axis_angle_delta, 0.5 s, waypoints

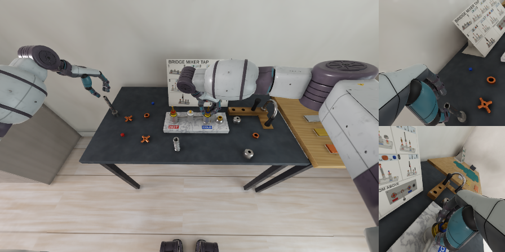R 722 -95 891, 1 0 -100, 18 -98 0, 24, tips 20 35 153, 35 77 155, 9 81 155. L 785 503 975, 0 0 -100, -93 36 0, 34, tips 21 -31 153, 34 -85 155, 9 -85 154. Base. Head 1 52. Camera 204 2 1407, 62 1 -78, 2 -100 0

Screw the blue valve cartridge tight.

right position: 0.0 0.0 0.1; rotation: -0.45 0.79 0.40 0.6; gripper: 3.9; thumb: 0.2 -0.8 0.0; index: 0.0 1.2 0.0; middle: -0.1 0.9 -0.1
left position: 0.0 0.0 0.1; rotation: 0.00 -1.00 -0.01 0.5; gripper: 3.4; thumb: 0.0 0.0 0.0; index: 0.0 0.1 0.0; middle: 0.0 0.1 0.0
base: 0.0 0.0 0.0
